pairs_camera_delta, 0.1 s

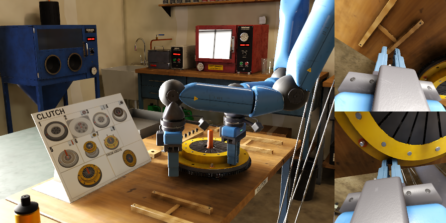R 223 163 1211, 1 97 23, 54 -20 82, 11. L 18 168 1027, 1 97 23, 3 -23 97, 17. Base. Camera 1343, -1 -97 -23

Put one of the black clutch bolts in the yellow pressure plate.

R: position x=+0 y=+2 z=+0 rotation rx=-0.1 ry=-0.1 rz=+0.0 grip=+15 | L: position x=-1 y=+0 z=+0 rotation rx=+0.1 ry=+0.0 rz=+0.0
